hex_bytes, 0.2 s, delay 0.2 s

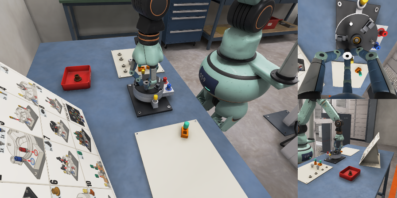R 7 345 456, 0 100 0, 99 0 -12, 18, tips 0 -18 146, 15 8 146, -14 8 146. Base. Camera 453, 3 68 73, 100 -4 0

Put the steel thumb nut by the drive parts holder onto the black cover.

8008008008067FDDB6F9E800800800800800800800800800800800800
